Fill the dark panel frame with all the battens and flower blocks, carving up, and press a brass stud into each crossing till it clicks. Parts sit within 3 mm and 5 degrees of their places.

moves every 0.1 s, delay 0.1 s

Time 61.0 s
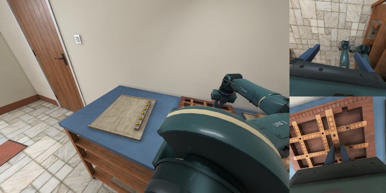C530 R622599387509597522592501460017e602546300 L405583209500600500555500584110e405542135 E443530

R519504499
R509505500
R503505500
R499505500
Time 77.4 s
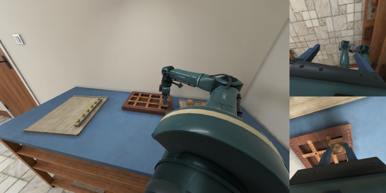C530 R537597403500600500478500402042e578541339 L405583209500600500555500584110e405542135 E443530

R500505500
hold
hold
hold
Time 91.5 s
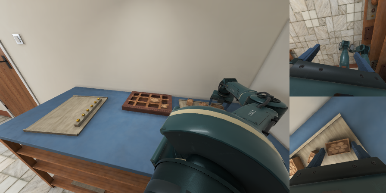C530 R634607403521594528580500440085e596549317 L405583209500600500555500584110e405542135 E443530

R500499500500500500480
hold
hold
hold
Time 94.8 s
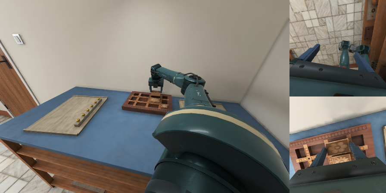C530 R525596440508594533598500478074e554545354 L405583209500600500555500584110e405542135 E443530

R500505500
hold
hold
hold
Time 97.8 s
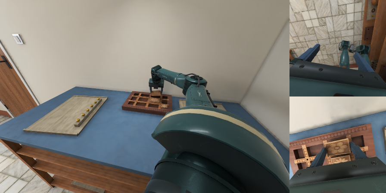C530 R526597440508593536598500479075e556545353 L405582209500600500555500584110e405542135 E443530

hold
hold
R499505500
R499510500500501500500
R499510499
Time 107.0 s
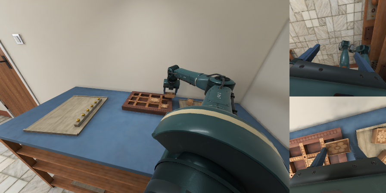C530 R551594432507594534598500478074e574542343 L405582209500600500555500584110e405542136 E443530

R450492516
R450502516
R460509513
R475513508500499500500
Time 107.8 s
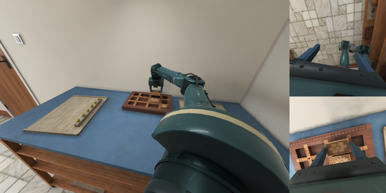C530 R525595441507594533598500479074e554545354 L405582209500600500555500584110e405542135 E443530

R500505500
hold
hold
hold
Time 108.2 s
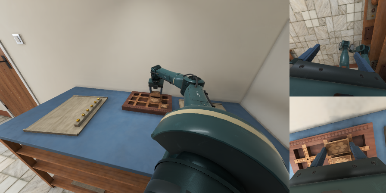C530 R525597440507594533598500479074e554545354 L405582209500600500555500584110e405542135 E443530

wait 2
R500504500
R500509500500501500500
R501512500
R500512500
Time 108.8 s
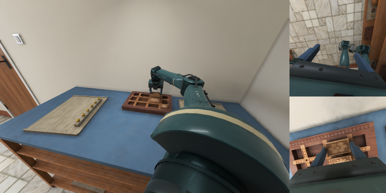C530 R525600440507594533598500478074e553546354 L405582209500600500555500584110e405542135 E443530

R500512500
R500512500
R500508500
hold
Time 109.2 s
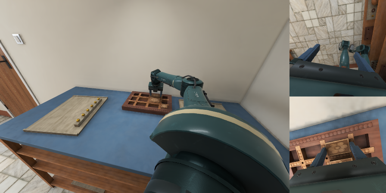C530 R525605441507594533598500478074e553547354 L405582209500600500555500584110e405542135 E443530

hold
R500501500500500500510
R500501500500500500508
R500500500
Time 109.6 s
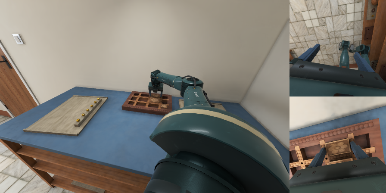C530 R525605440507594533598500478084e553547354 L405582209500600500555500584110e405542135 E443530

hold
R500494500
R500484500
R505472499500501500500
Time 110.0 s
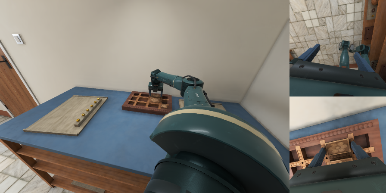C530 R525604440507594533598500478082e553547354 L405582209500600500555500584110e405542135 E443530

R513463496500504500500
R528461491500509500471
R544464486500515500500
R556472482500520500500
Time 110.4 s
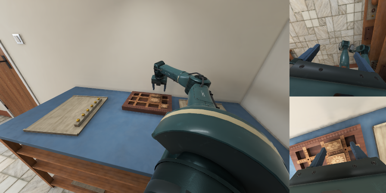C530 R534588438510594533595500469072e558544352 L405582209500600500555500584110e405542135 E443530

R562480480500522500500
R563487480500522499500e531498481
R565492479499522499500e528501482
R565496479499522500500e525501482
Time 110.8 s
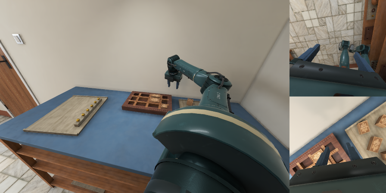C530 R560580429521594528581500441053e572541344 L405582209500600500555500584110e405542136 E443530

R564500479500522500500e524502481
R564506478500523500500
R564510479500522500500
R562515480500521500500
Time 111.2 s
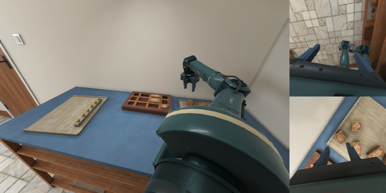C530 R588581420528594520557500418053e582543336 L405583209500600500555500584110e405542135 E443530

R557522481500520500500
R547528484499517499500e507505493
R533531488499512499500e504508496 Le499501500
R518527493500507500500
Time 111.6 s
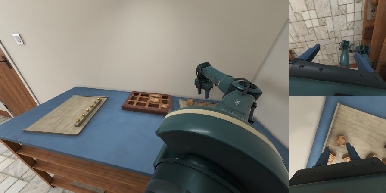C530 R610591412533594511532500405053e587543331 L405582209500600500555500584110e405542135 E443530

R508520497
R502512499
hold
hold
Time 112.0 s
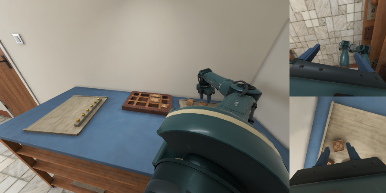C530 R614599411533594510529500404053e587545330 L405582209500600500555500584110e405542135 E443530

hold
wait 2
R500509501500499500500
R500518501
R500519501
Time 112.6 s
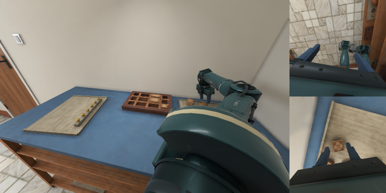C530 R614600411533594510529500404053e587545330 L405582209500600500555500584110e405542136 E443530

R500515500
R499509500
R499503500
hold
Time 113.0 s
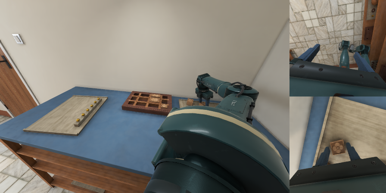C530 R614606411533594510529500404053e587546331 L405582209500600500555500584110e405542136 E443530

R500499500500500500480
R500500500
hold
hold
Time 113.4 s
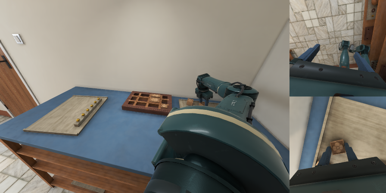C530 R613606411533594510529500404042e587546331 L405582209500600500555500584110e405542136 E443530

hold
hold
R500492500
R500482500
R501474500
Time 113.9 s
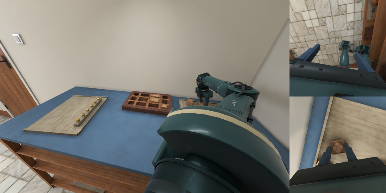C530 R613604411533594510530500404042e587546331 L405582209500600500555500584110e405542135 E443530

R499472500500499500500e501497499
R490475504500495500500e500500500
R478481509500490500500e499498501
R461486515500483499500e497496504
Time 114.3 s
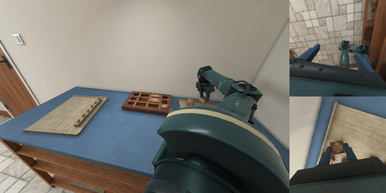C530 R610594412532594512534500406042e587545330 L405583209500600500555500584110e405542136 E443530

R447489519500477500500e494498507
R440492522500474500500e490500511
R438496522500473500500e487500514
R438499522500473500500e484500517
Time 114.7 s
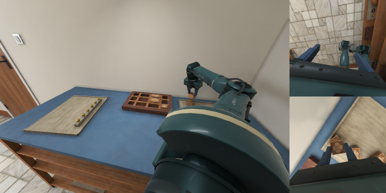C530 R588589421527594522564500423042e585544333 L405583209500600500555500584110e405542135 E443530

R438500522500473501500
R439502522500473501500
R440504521500474501500
R447507518500477500500
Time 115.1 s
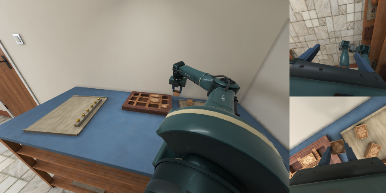C530 R562590430516594530589500454042e577543340 L405583209500600500555500584110e405542135 E443530

R456509515500481500500
R471511510500487500500
R483511506501492501500
R493509503
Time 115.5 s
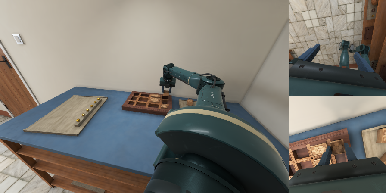C530 R545594436508594533597499477042e568543347 L405583209500600500555500584110e405542135 E443530

R497507500500499500500
R500506500
R500505500
hold
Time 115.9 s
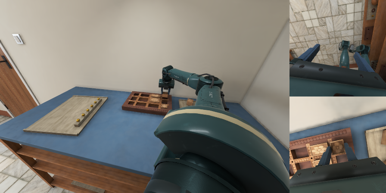C530 R544597436507594533598500479042e568543347 L405583209500600500555500584110e405542135 E443530

hold
R500500500
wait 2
R501504500
R501508500
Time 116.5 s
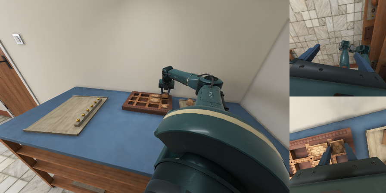C530 R544598436507594534598500479042e567543347 L405583209500600500555500584110e405542135 E443530

R500511500
R500512500
R500512500
R500512500
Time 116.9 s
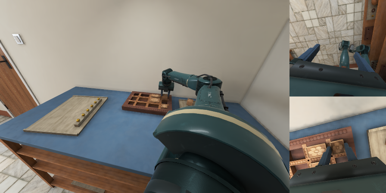C530 R544602436507594534598500479042e567544348 L405583209500600500555500584110e405542135 E443530

R500508500
hold
hold
R500500500500500500510
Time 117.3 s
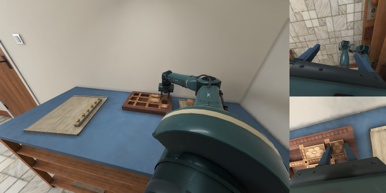C530 R544605436507594534598500479042e567544348 L405583209500600500555500584110e405542136 E443530

R500500500500500500508
hold
hold
R500495500
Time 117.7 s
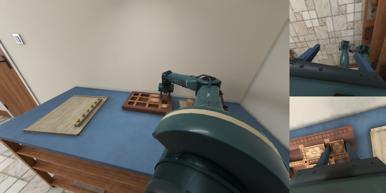C530 R544605436507594534598500479050e567544348 L405583209500600500555500584110e405542135 E443530

R500484500
R506475500500500500503
R517470500500501500500
R533474500500502500500
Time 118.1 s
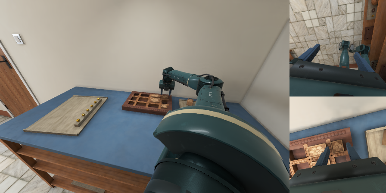C530 R546598436508594534598500479053e568543347 L405583209500600500555500584110e405542135 E443530

R549483500500504500500
R553496500500504500500
R546507500500503500500
R531513500500502500500
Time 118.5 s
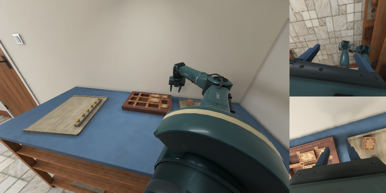C530 R565592436509594533597500474053e573543344 L405582209500600500555500584110e405542136 E443530

R516514500e503503499
R505510500500501500500e501503500
Re501502500
hold
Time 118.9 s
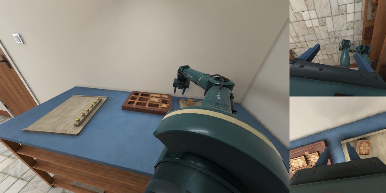C530 R572597436509594533596500472053e574543343 L405582209500600500555500584110e405542135 E443530

hold
B501500499
B507504489
B518509472
B530514455
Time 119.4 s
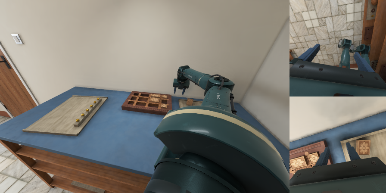C530 R571597436509594533596500472053e574543343 L405582209500600500555500584110e404542136 E443530

B537516446
B537517446
B530514455
B519509471
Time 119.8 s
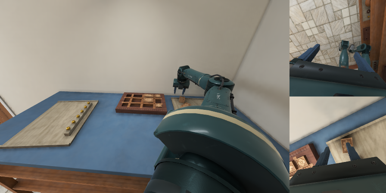C530 R572596436510594533596500472053e575543343 L405582209500600500555500584110e405542135 E443530

hold
hold
R501500500
hold
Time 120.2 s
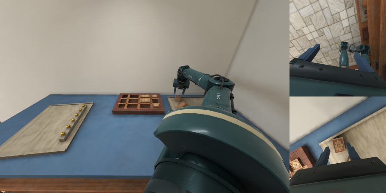C530 R572596436509594533596500472053e574543343 L405582209500600500555500584110e405542136 E443530

hold
hold
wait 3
R501506500
R501512500500499500500
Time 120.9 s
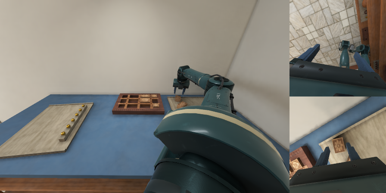C530 R572596436510594533596500472053e574543343 L405582209500600500555500584110e405542136 E443530

R501518500
R500520500
R500517500
R500511500
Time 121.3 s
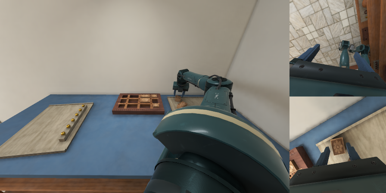C530 R572603436509594533596500473053e574543343 L405582209500600500555500584110e405542136 E443530

R500505499
R500502499
hold
R501500500500500500480
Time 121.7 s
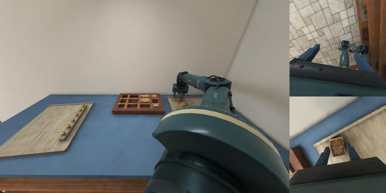C530 R572606436509594533596500473053e574543343 L405582209500600500555500584110e405542136 E443530

hold
R500500500
hold
hold
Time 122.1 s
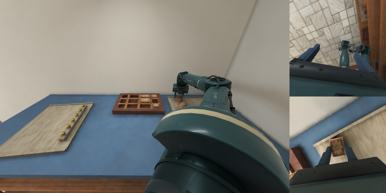C530 R572606436509594533596500473042e574543343 L405582209500600500555500584110e405542136 E443530

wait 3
R500491500
R500482500
R500474500
R498472500
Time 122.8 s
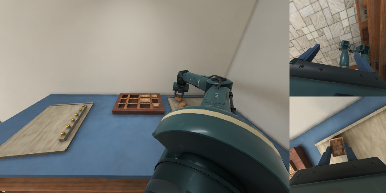C530 R572603436509594533596500473042e574543343 L405582209500600500555500584110e405542136 E443530

R489479499500499500500
R476489497
R459494495500497500500
R446496494500496500500
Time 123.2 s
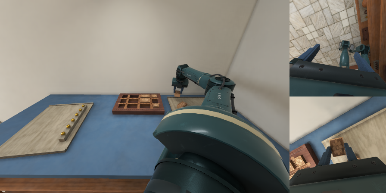C530 R567594435509594533597500474042e575542342 L405582209500600500555500584110e405542136 E443530

R439497493500496500500
R437498492500496500500
R437498491500496500500
R436499492500496500500
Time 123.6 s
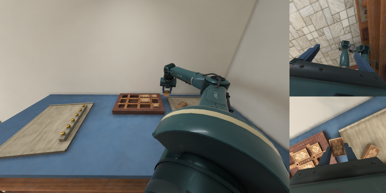C530 R542593432507594534598500480042e571542345 L405582209500600500555500584110e405542136 E443530

R436499492499496500500
R436499492500495500500
R437500492500495501500e468500514 Le501500500
R437500492500496501500
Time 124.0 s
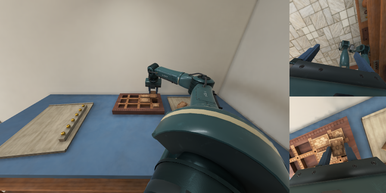C530 R515592429505594534599500486042e560544352 L405582209500600500555500584110e405542136 E443530

R436500493500496500500
R436501492500495500500
R437501492500495500500e455499509
R440501492500496500500e454498505
